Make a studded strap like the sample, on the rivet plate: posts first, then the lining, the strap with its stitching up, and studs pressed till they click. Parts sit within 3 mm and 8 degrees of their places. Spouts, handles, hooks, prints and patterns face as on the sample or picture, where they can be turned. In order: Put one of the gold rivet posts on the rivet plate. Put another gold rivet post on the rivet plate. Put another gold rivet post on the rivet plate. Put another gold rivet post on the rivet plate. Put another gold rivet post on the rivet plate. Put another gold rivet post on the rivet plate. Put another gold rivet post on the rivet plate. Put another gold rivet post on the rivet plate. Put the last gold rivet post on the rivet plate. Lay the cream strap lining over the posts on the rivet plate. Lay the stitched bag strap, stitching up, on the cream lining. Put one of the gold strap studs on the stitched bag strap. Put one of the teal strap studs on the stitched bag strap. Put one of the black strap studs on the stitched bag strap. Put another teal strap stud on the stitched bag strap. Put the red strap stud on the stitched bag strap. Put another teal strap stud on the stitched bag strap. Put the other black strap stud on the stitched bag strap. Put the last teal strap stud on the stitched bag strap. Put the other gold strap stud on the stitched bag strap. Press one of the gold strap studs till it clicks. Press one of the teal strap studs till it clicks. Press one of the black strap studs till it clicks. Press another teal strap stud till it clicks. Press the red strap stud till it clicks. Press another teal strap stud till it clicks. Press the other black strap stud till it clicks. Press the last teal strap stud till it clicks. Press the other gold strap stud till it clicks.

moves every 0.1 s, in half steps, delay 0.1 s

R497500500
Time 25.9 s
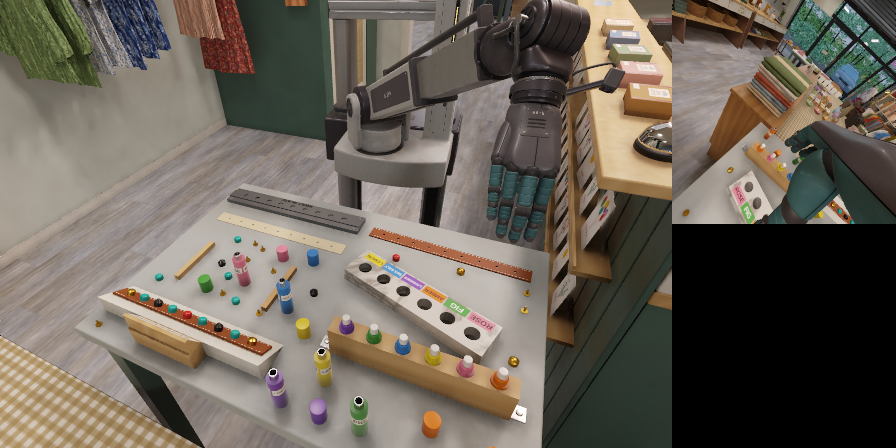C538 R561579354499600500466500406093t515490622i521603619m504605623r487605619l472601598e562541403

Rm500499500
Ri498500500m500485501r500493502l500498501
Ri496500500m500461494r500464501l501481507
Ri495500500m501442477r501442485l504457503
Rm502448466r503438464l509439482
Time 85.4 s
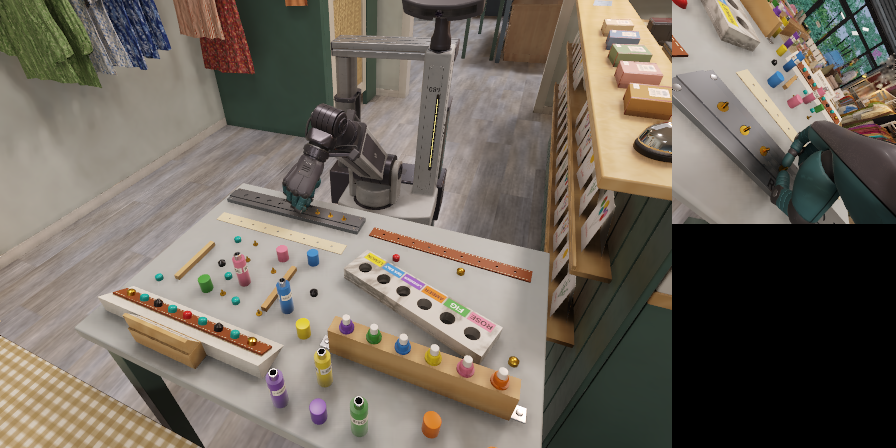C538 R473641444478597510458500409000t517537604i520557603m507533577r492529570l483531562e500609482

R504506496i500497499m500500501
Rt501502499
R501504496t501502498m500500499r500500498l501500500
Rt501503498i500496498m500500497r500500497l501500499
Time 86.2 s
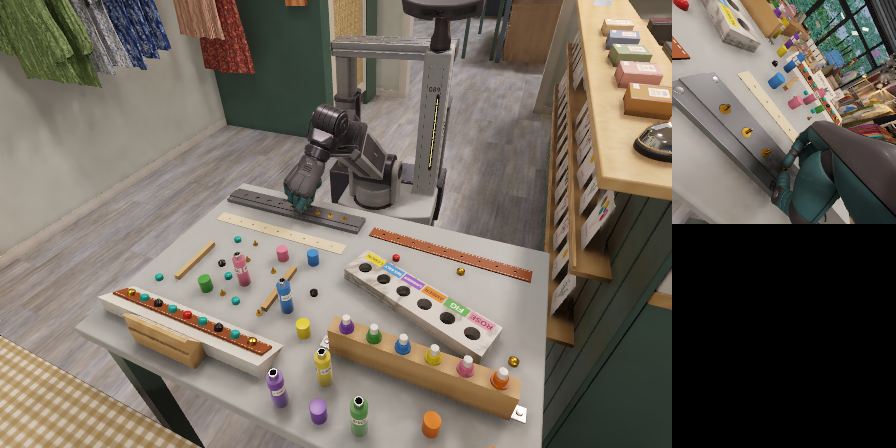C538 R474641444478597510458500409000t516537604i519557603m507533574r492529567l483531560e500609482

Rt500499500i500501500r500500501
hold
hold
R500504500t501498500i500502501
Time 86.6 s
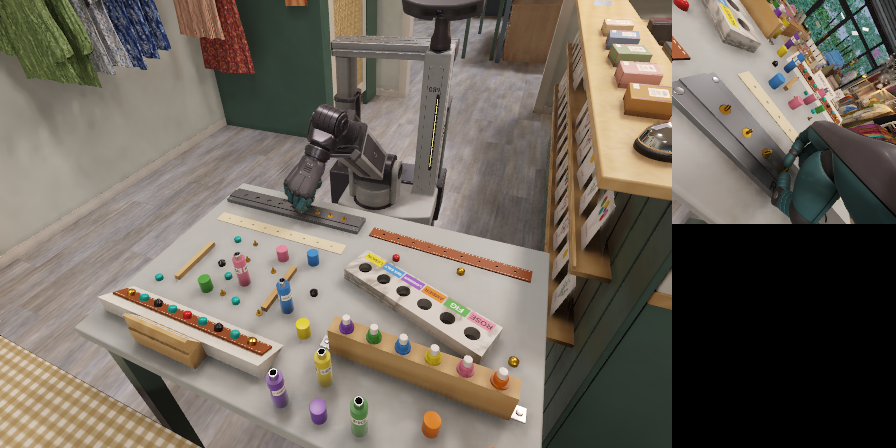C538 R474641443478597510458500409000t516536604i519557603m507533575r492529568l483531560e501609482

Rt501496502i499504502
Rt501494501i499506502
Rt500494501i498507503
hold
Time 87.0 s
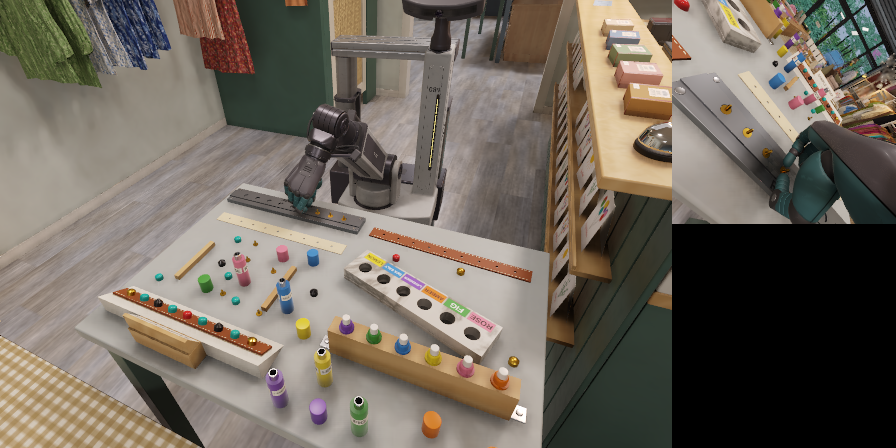C538 R474641444478597510458500409000t516533604i519559603m507533575r492529568l483531561e501609482

R499502499t500497501i499506503
R497488497t500498500i499506503
R494472495t500499500i499506503
R485464481500502497500t500503499i499501500m500501503r499500503l500500502
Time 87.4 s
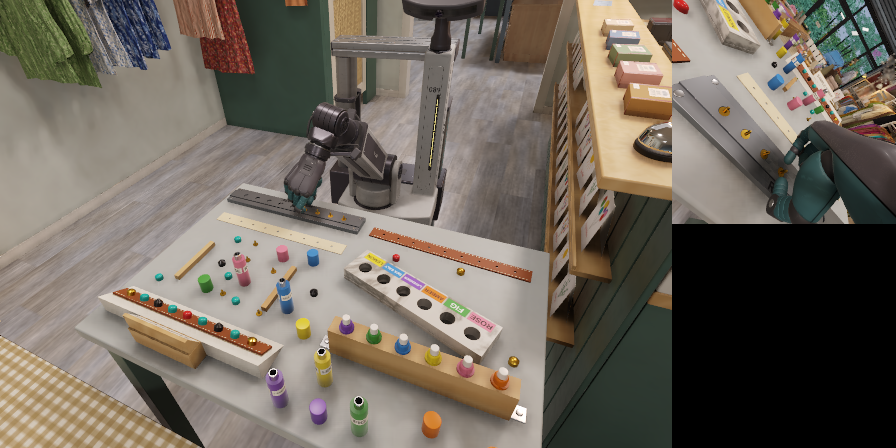C538 R474640443478597510458500409005t517529605i518565605m507533575r492529568l483531561e501608482

R471466463498502496500i500498499m500500506r499500505l500501506
R456478441495504493500t501503500m500501506l500501505
R444490428495504490500m500501506r500500504l500501505
R440498424494504489500m500501503r500501503
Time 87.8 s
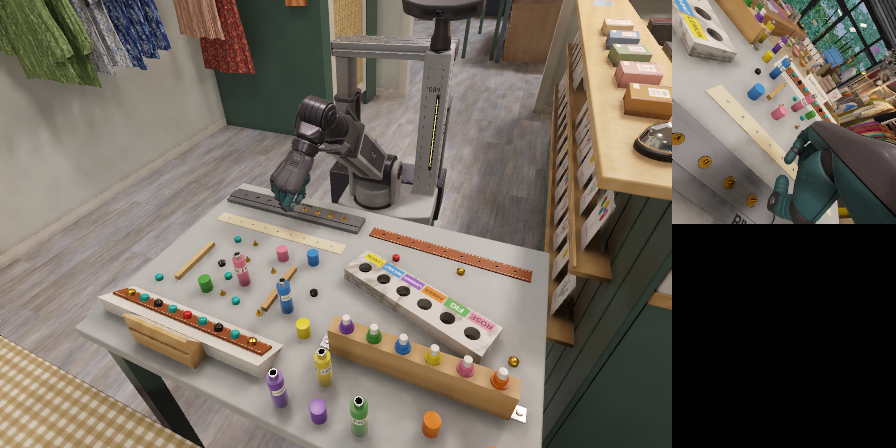C538 R467633434483598509456500410002t517532604i518564605m507534581r492529573l482531565e494601475

R438502419492506488500m500501503
R437504418491506486500m499501503r500501502l500501502
R440502421492506488500r500501502l500501502
R444502428494506489500m500501502l500501502
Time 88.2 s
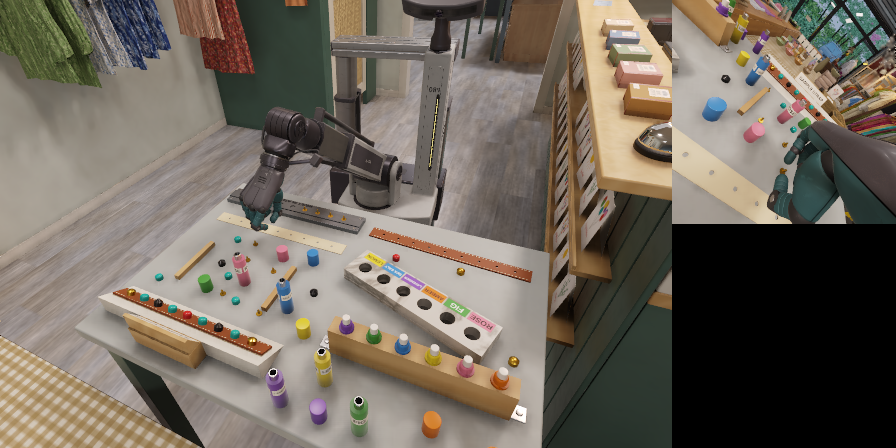C538 R454634417493600505452501412002t517532604i518564605m506535585r492530577l482532568e480599460

R450506436492504490500
R459510450493502493500m500501501l500500501
R471514463496502496500l500500501
R485516478497502497500
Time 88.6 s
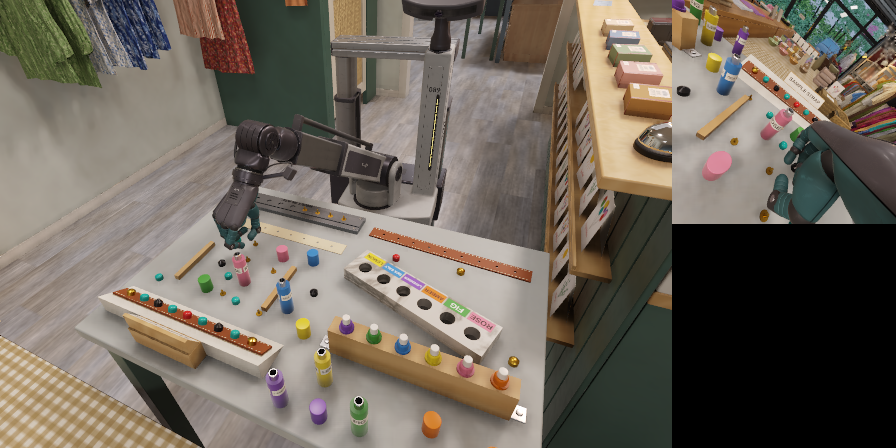C538 R444635404499600501450500413002t517532604i518564605m506536586r492531578l482533569e467599448

R494518492l500500501
hold
hold
R500500500
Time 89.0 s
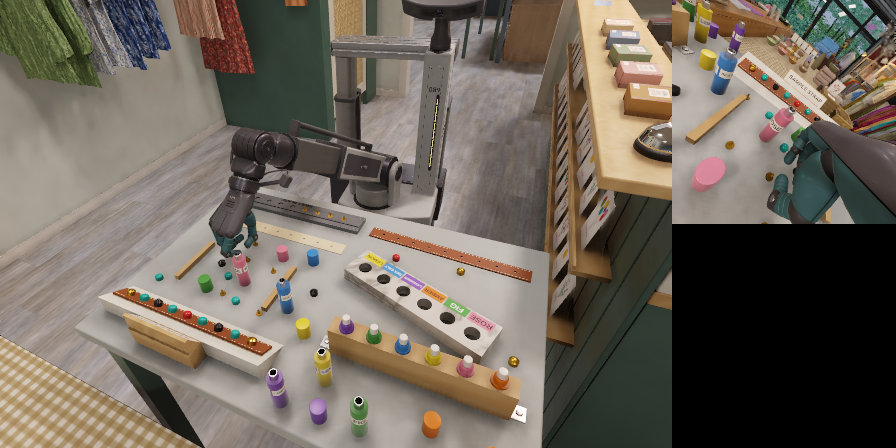C538 R443638402500600500450500414002t517532604i518564605m506536586r492531578l482532570e465601446

hold
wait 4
R501512499
R504524498
R503528500
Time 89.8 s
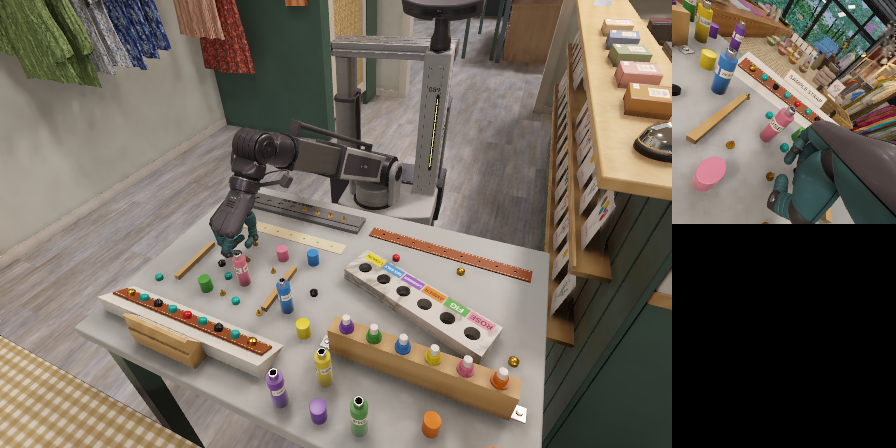C538 R443638402500600500450500414002t517532604i518564605m506536586r492531578l482532570e466602446

R501528499
R500522497
R499514499
R500508500
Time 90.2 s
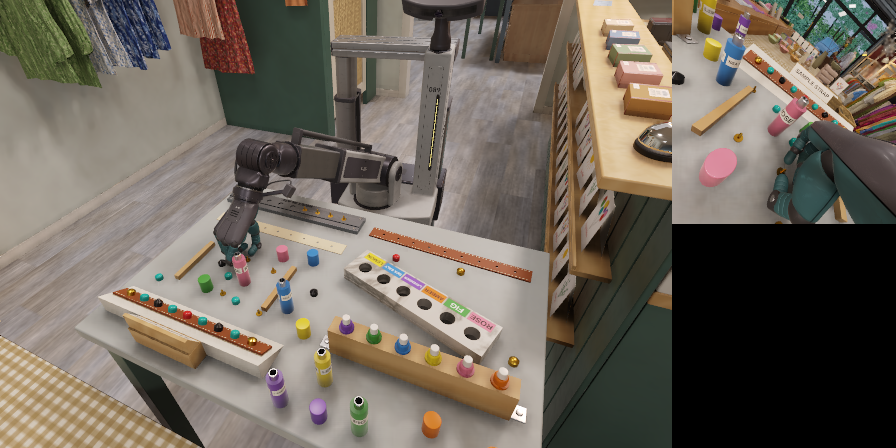C538 R444644402500600500450500414002t517532604i518564605m506536586r492531578l482532570e466607446

hold
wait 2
Rt500503500i500497500
Rt500505500i501496500
Ri501496500
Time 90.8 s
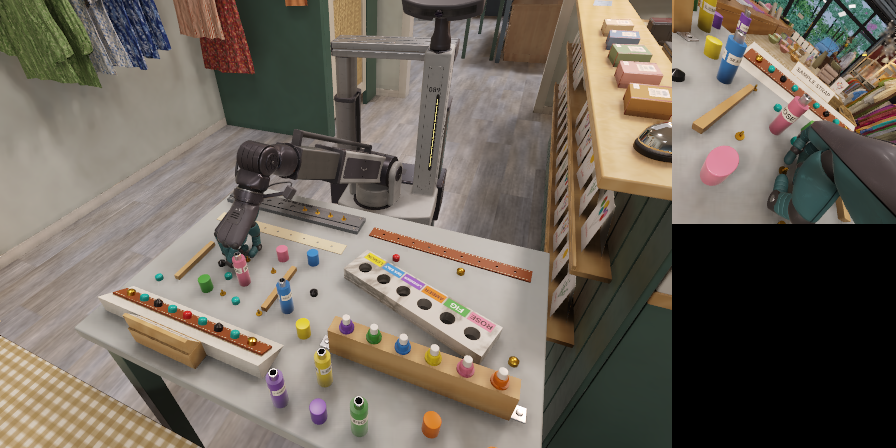C538 R444645402500600500449500414002t517533604i518563604m506536586r492531578l482532570e467608447

Ri501495499
Ri500495499
Rt500501500i500495499
Rt500499498i500499499l501500500
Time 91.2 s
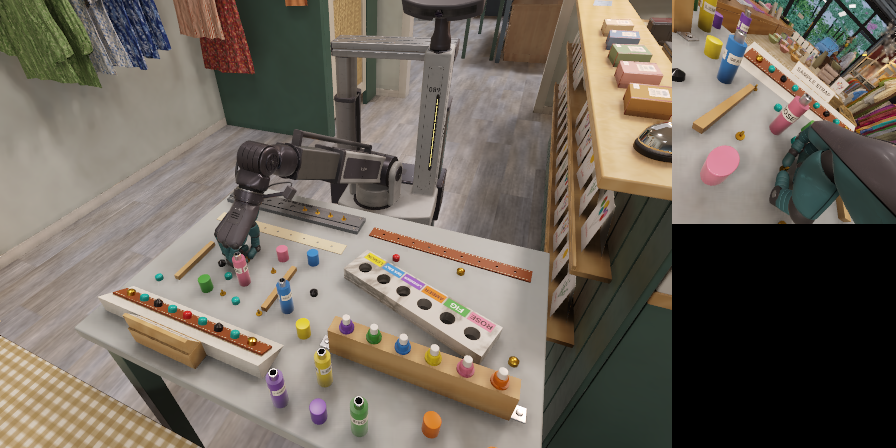C538 R444645402500600500450500414000t517537605i519557604m506536587r492531578l482532570e467608447

Rt501502497i501497498m500499496r500499496l501499497
Rm500498496l502499496
Rt501505498i501496498m500498496r500499496
Rt500504498m500498496r500499496l502499496
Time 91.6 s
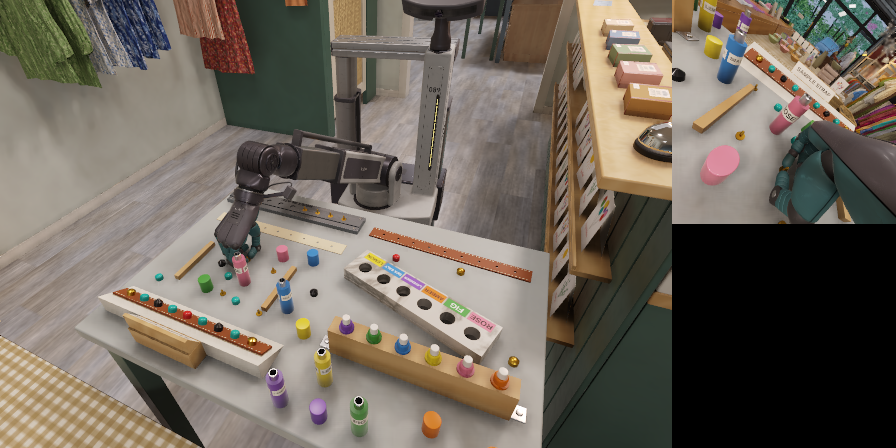C538 R444645402500600500450500414000t518537604i520557603m506535584r492530576l482532568e467608447

Rm500498496r500499496l501499496
Rm500499496r500499496
R500492503m501499496r500499496l501500497
R502478507m501499496r500499496
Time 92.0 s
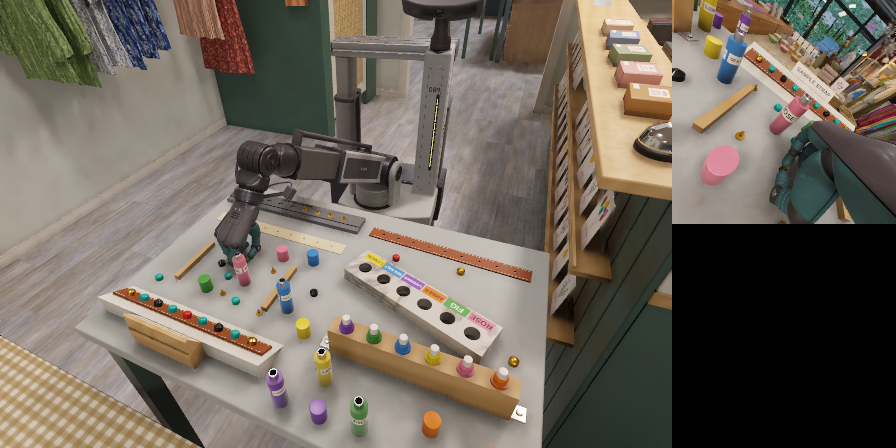C538 R444645402500600500450500414000t518537604i520557604m506533579r492529572l483530563e467608447

R508470524501498501500
R521472549505496507500m500500497r500500497l500501498
R530480574506496511500
R537484587506496511500
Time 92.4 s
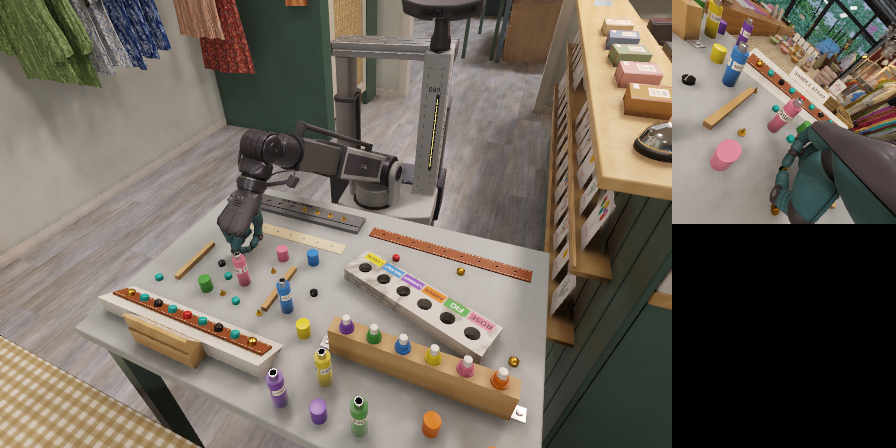C538 R446640408498600501451500413000t518537604i520557604m507532575r492528569l484531560e469603451

R540488596508494512500m500500498r500500497
R543488599509494514500
R541488594509494514500
R537488590508494512500
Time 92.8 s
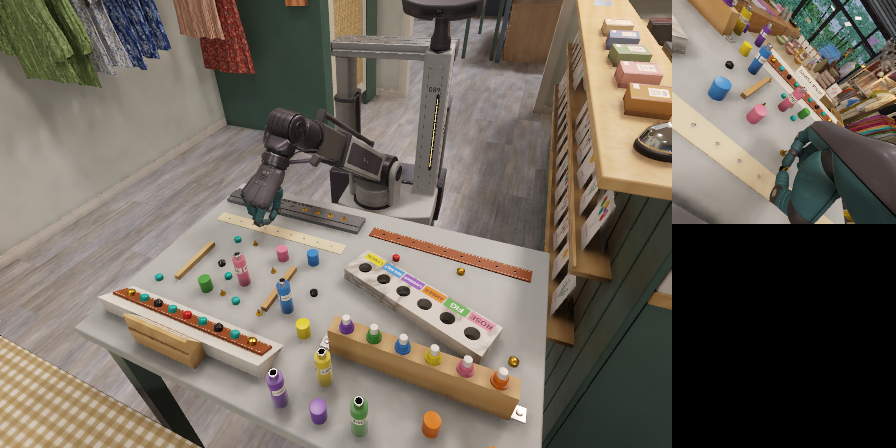C538 R455636429488599506454499411000t518537604i520557604m507532573r492529566l483531559e481602469

R532492578508496510500
R526500561506498508500
R516508542506498505500
R507516520
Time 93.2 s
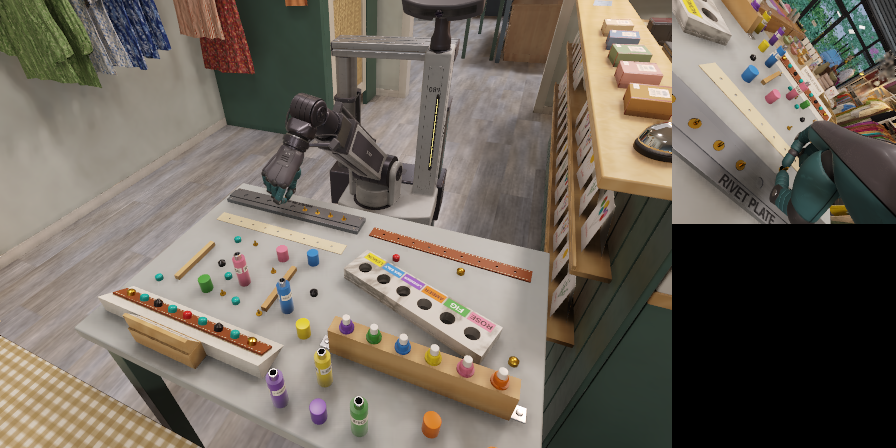C538 R462635446479597509457499410000t518537604i520557604m507532573r492529566l483531558e491603484

R502514504
R499508499
hold
hold
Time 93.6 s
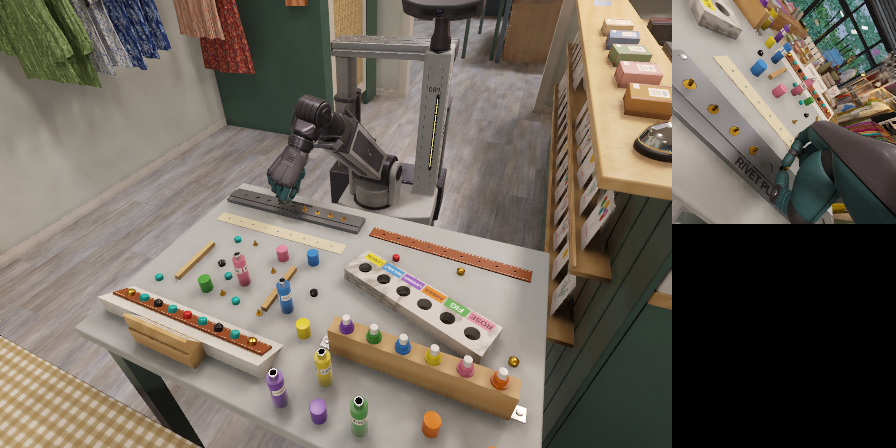C538 R464637449478597510457500410000t518537604i520557604m507532573r492529566l483531558e492605486

hold
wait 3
R504510496
R507520493
R505520494
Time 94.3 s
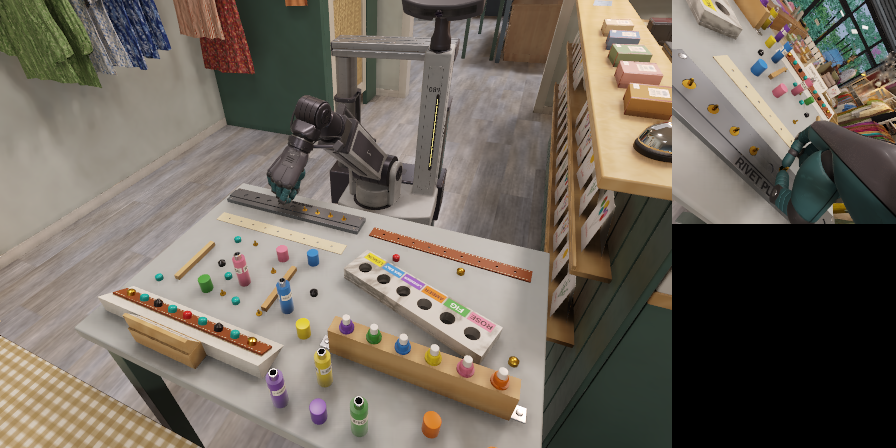C538 R464638448478597511457500410000t518537604i520557604m507532573r492529566l483531558e492606485

R504514496
R501510499
R499508499
R500506497
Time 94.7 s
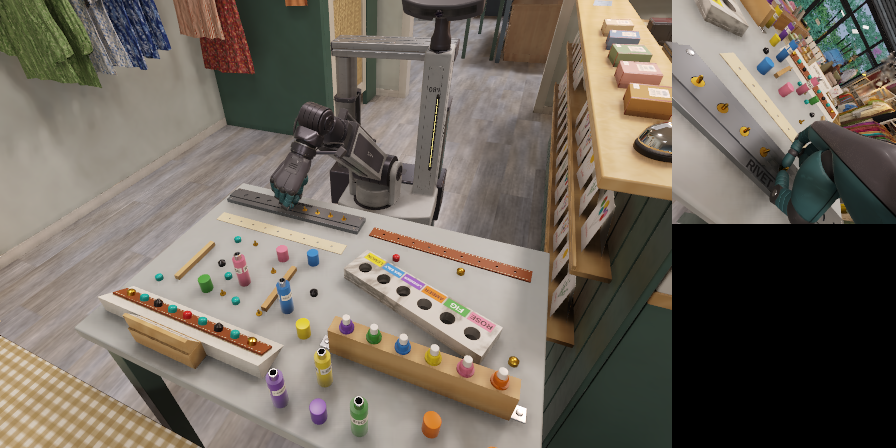C538 R465641448478597511457500410000t518537604i520557603m507532573r492529566l483531558e494609485

R503506497
R504506496500500500500
R504504496
hold
